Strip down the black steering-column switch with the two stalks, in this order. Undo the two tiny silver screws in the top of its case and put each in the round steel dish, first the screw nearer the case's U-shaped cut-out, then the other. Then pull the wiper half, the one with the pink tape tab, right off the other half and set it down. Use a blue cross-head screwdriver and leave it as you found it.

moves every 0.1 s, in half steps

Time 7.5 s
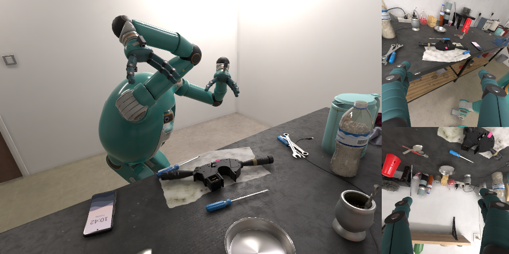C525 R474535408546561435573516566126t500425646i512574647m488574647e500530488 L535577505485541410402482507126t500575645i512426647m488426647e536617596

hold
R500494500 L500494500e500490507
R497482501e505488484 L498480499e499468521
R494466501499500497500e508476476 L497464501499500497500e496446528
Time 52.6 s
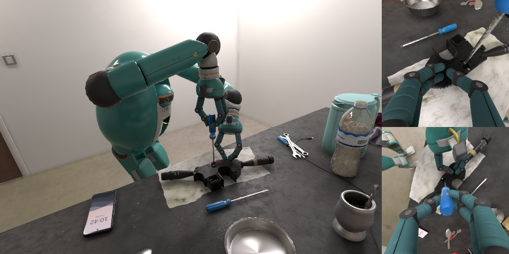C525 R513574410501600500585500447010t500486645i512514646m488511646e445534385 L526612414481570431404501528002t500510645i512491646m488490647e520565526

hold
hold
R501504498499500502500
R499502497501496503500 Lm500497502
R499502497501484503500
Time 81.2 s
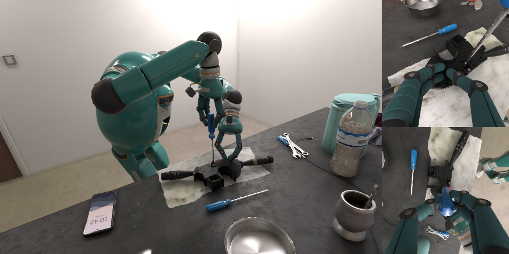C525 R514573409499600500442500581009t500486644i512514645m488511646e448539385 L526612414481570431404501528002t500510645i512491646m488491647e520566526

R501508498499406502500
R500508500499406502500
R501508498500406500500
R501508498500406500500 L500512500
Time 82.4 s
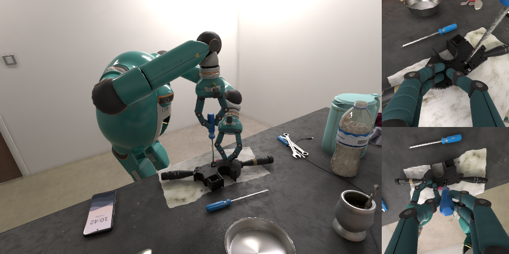C525 R514573409499600499401499483009t500486644i512514646m488511646e448540385 L526612414481570431404501528002t500510645i512491646m488491647e520565526

R501502498500580500500e488470500
R501502498501598498500 Lm500496502
R501502498501604498500 L502514501m500497502
R501502498500604500500
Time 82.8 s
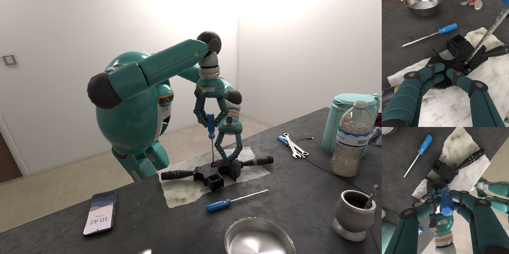C525 R514573409500600500416500554010t500486644i512514645m488511646e446536385 L527612414481570431404501528002t500510645i512491646m488491646e520566526

R501502498500604500500 L501512503
R503502499500604500500e497492501 Lm500496503
R501502498500604500500
R501502498498604499500
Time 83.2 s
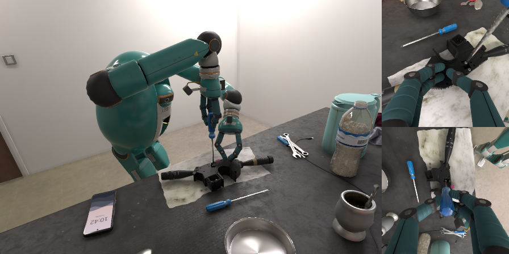C525 R514573409500600500468500595010t500486644i512514645m488511646e446534385 L527612414481570431404501528002t500510645i512491646m488491647e520565526

R501502498500606500500
R501502498500606500500
R501502498500604500500
R501502498500604500500i500479491m500483492e497490501
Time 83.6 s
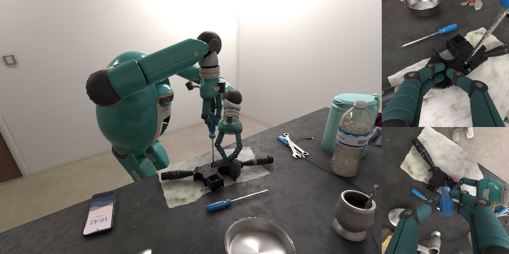C525 R514573409500600500552500585010t500486644i512514645m488511646e446534385 L527612414481570431404501528002t500510645i512491646m488491647e520565526

R501502498500606500500 Lm500495502
R501502498500604500500
R501502498500604500500
R501502498500604500500
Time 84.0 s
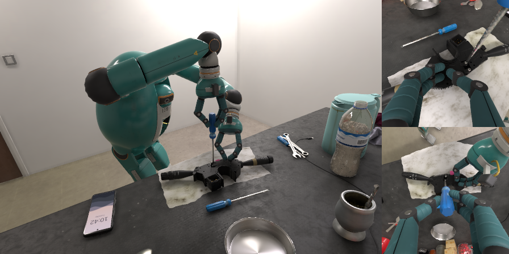C525 R514573409499600500597500523010t500486644i512514646m488511646e445532385 L526612414481570431404501528002t500510645i512491646m488491647e520566526

R500502500500604500500
R500502500500604500500e499490502
R503502499500606500500
R501502498500604500500
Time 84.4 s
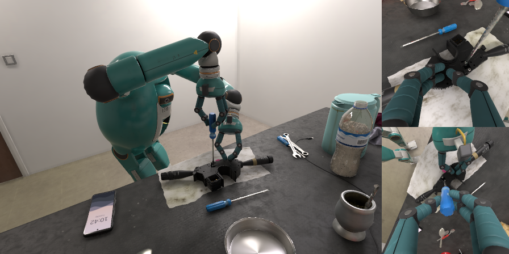C525 R514573409500600500590500457010t500486644i512515646m488511646e445531385 L526612414481570431404501528002t500510645i512491646m488491647e520566526

R501504498500604500500
R501502498500604500500 Lm500494502
R501502498500606500500
R501502498500606500500e497492501
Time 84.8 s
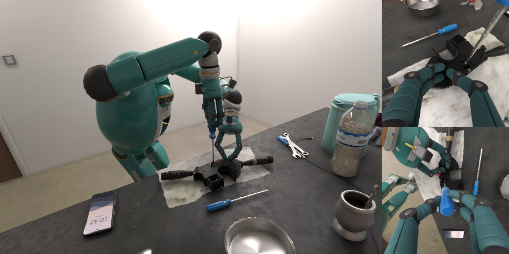C525 R514573409499600500524500403010t500486644i512515646m488511646e445531385 L526612414481570431404501528002t500510645i512491646m488491646e520566526

R501502498498604499500
R501502498498604499500
R501502498500604500500
R501502498500604500500
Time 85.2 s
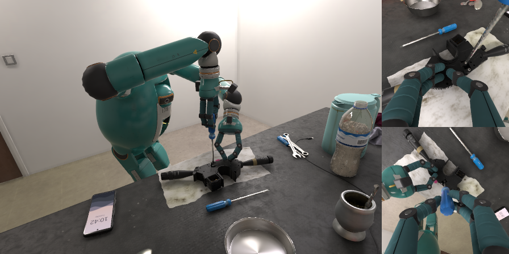C525 R514573409499600500449499414010t500486644i512515646m488511646e444530385 L526612414481570431404501528002t500510645i512491646m488491646e520566526

R503502499500596500500 L502512501
R503506499500562500500
R501508498
R501508498500504500500e497494501
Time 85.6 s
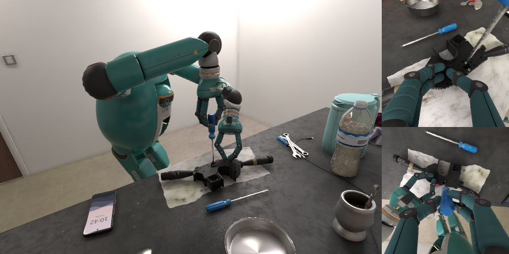C525 R514573409499600500421499438010t500486644i512515646m488511646e445529386 L526612414481570431404501528002t500510645i512491646m488491646e520566526

Lm500494503
hold
Lm500495503
R501506498500494500500
R500508500500462500500 L502514501
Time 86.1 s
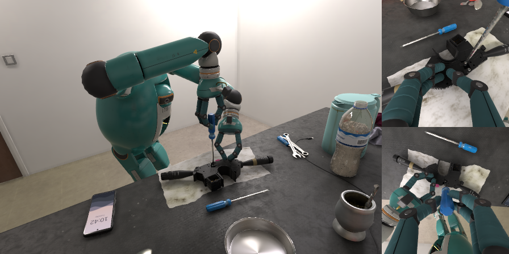C525 R514573409499600499422499437010t500486644i512515646m488511646e444528386 L526612414481570431404501528002t500510645i512491646m488491647e520566526

R501506498500428500500
R501508498502412501500
R501508498502406501500 L502512501
R501506498499406502500
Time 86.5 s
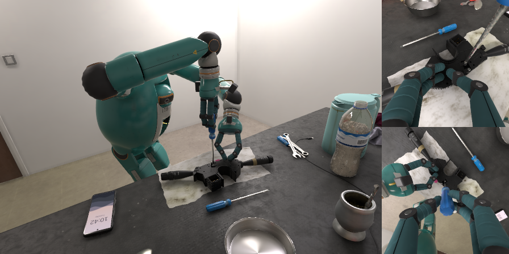C525 R514573409500600500470500405009t500486644i512515646m488511645e444530385 L526612414481570431404501528002t500510645i512491646m488490647e520566526

R501508498499406502500
R503508499502406501500
R501506498502408501500
R500506500500406500500
